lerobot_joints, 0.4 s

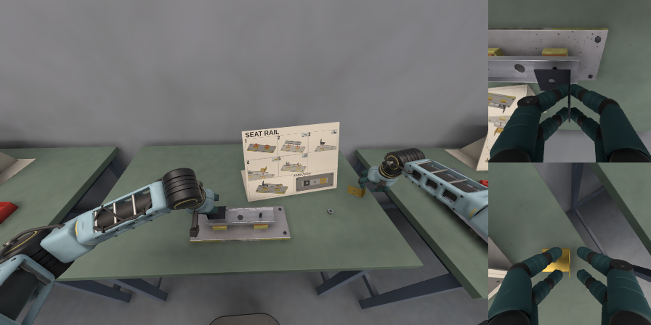R joints 58 69 -67 69 -111 60 -53, 545 -566 928, 31 -21 -93, -56 -83 0, 19, tips 18 -18 131, 19 18 131, -19 18 131, -19 -18 131. L joints 51 39 -62 127 45 -99 -20, 437 99 999, 39 -4 -92, 4 100 -3, 0, tips 19 6 131, 19 -6 131, -19 -6 130, -19 6 130. Torso joints 765. Base. Camera 136 -6 1471, 73 -4 -68, -6 -100 0
{"right_j1.pos": 57.5, "right_j2.pos": 69.3, "right_j3.pos": -67.3, "right_j4.pos": 69.2, "right_j5.pos": -110.8, "right_j6.pos": 60.4, "right_j7.pos": -52.9, "right_grip.pos": 17, "right_thumb_x.pos": 18.4, "right_thumb_y.pos": -17.5, "right_thumb_z.pos": 131.0, "right_index_x.pos": 18.6, "right_index_y.pos": 17.6, "right_index_z.pos": 131.1, "right_middle_x.pos": -18.6, "right_middle_y.pos": 18.1, "right_middle_z.pos": 131.2, "right_ring_x.pos": -18.6, "right_ring_y.pos": -18.0, "right_ring_z.pos": 131.2, "left_j1.pos": 51.5, "left_j2.pos": 39.1, "left_j3.pos": -62.4, "left_j4.pos": 127.1, "left_j5.pos": 44.6, "left_j6.pos": -98.9, "left_j7.pos": -20.3, "left_grip.pos": 0, "left_thumb_x.pos": 18.9, "left_thumb_y.pos": 5.5, "left_thumb_z.pos": 130.9, "left_index_x.pos": 18.6, "left_index_y.pos": -5.9, "left_index_z.pos": 130.6, "left_middle_x.pos": -18.6, "left_middle_y.pos": -5.5, "left_middle_z.pos": 130.3, "left_ring_x.pos": -18.6, "left_ring_y.pos": 5.8, "left_ring_z.pos": 130.1, "t1.pos": 765.1, "forward.pos": 0.0, "left.pos": 0.0, "turn_left.pos": 0.0}

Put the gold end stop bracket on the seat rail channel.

{"right_j1.pos": 56.8, "right_j2.pos": 67.1, "right_j3.pos": -71.6, "right_j4.pos": 65.7, "right_j5.pos": -110.1, "right_j6.pos": 55.3, "right_j7.pos": -52.5, "right_grip.pos": 8, "right_thumb_x.pos": 18.4, "right_thumb_y.pos": -12.5, "right_thumb_z.pos": 131.0, "right_index_x.pos": 18.6, "right_index_y.pos": 12.6, "right_index_z.pos": 131.1, "right_middle_x.pos": -18.6, "right_middle_y.pos": 13.1, "right_middle_z.pos": 131.2, "right_ring_x.pos": -18.6, "right_ring_y.pos": -13.0, "right_ring_z.pos": 131.2, "left_j1.pos": 50.3, "left_j2.pos": 38.7, "left_j3.pos": -64.3, "left_j4.pos": 125.4, "left_j5.pos": 42.6, "left_j6.pos": -97.4, "left_j7.pos": -20.6, "left_grip.pos": 0, "left_thumb_x.pos": 19.2, "left_thumb_y.pos": -22.4, "left_thumb_z.pos": 113.0, "left_index_x.pos": 18.6, "left_index_y.pos": 35.7, "left_index_z.pos": 89.4, "left_middle_x.pos": -18.6, "left_middle_y.pos": 34.4, "left_middle_z.pos": 92.0, "left_ring_x.pos": -18.6, "left_ring_y.pos": -34.2, "left_ring_z.pos": 93.1, "t1.pos": 765.2, "forward.pos": 0.1, "left.pos": -0.2, "turn_left.pos": 0.0}
